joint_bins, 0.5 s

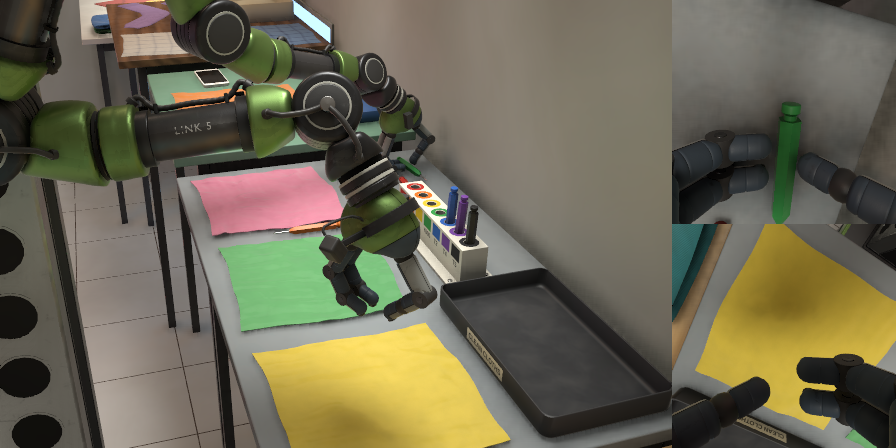R joints 10 -33 130 -29 -68 -132, 293 -307 148, 1 0 -100, -59 81 0, 17, tips 0 -18 129, 12 17 131, -12 17 131. L joints 21 14 60 24 -27 149, 601 397 5, 17 2 -99, 98 13 17, 17, tips 0 17 130, 12 -16 131, -12 -17 131. Torso joints 760. Base. Camera 48 -990 634, 25 85 -46, 96 -28 0

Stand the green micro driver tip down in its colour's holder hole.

128 128 128 128 128 128 35 128 128 128 128 128 128 128 128 128 128 129 124 130 130 126 34 128 128 128 128 128 128 128 128 128 128 128 128 128
